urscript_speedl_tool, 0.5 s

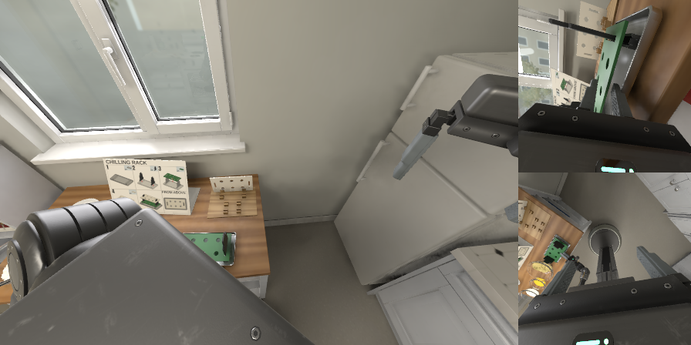R 254 174 142, 0 100 0, 83 0 -56, 110. L -224 795 245, 0 15 99, 0 99 -15, 26. Base. Head 34 46. Camera 838, 0 72 70, 100 0 0

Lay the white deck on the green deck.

speedl(in_tool([0.000, 0.000, 0.000, 0.00, 0.00, 0.00]), a=5) # right
rq_move(0) # right
speedl(in_tool([-0.002, -0.034, -0.084, -0.05, -0.04, 0.03]), a=5) # left
rq_move(195) # left
set_base([0.000, 0.000, 0.000])
set_head([0.00, 0.00])
